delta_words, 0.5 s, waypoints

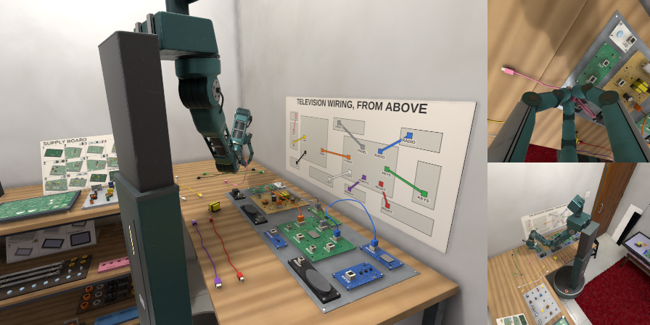R -15 362 1231, 12 99 -9, 43 -14 -89, 4, tips 0 -6 150, 12 7 152, -10 6 151. Base. Camera 1294, -1 28 96, 100 5 0

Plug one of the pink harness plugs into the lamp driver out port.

R right 93 down 43 near 39 tipnear 25 cw 4 tipright 7 open 18t500501500i464480469m533480471 B500500500
